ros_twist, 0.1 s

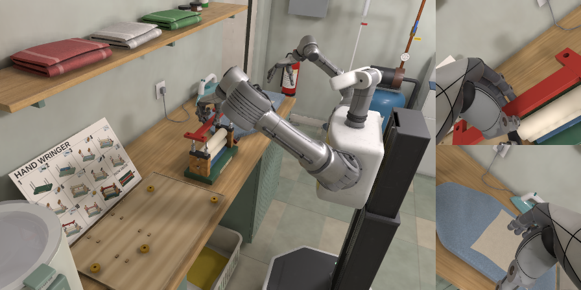R 412 -534 1106, 0 0 -100, 100 0 0, 104, tips 9 -10 133, 25 112 135, 7 113 135, -11 113 131. L 590 36 1116, -1 0 -100, -100 7 1, 22, tips 15 -31 134, 26 -70 135, 6 -70 135, -11 -46 60. Base. Camera 164 1111 1747, 28 -79 -54, -93 -35 3

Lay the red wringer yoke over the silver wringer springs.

right_twist: {linear: {x: 0.000, y: -0.003, z: -0.001}, angular: {x: 0.00, y: 0.00, z: 0.00}}
right_gripper: {position: 0.104}
right_thumb: {thumb_x: 0.000, thumb_y: 0.000, thumb_z: 0.000}
right_index: {index_x: 0.000, index_y: 0.000, index_z: 0.000}
right_middle: {middle_x: 0.000, middle_y: 0.000, middle_z: 0.000}
right_ring: {ring_x: 0.000, ring_y: 0.000, ring_z: 0.000}
left_twist: {linear: {x: 0.026, y: -0.175, z: -0.074}, angular: {x: 0.00, y: 0.00, z: 0.00}}
left_gripper: {position: 0.008}
left_thumb: {thumb_x: 0.000, thumb_y: 0.000, thumb_z: 0.000}
left_index: {index_x: 0.000, index_y: 0.000, index_z: 0.000}
left_middle: {middle_x: 0.000, middle_y: 0.000, middle_z: 0.000}
left_ring: {ring_x: 0.000, ring_y: 0.000, ring_z: 0.000}
cmd_vel: {linear: {x: 0.000, y: 0.000}, angular: {z: 0.00}}
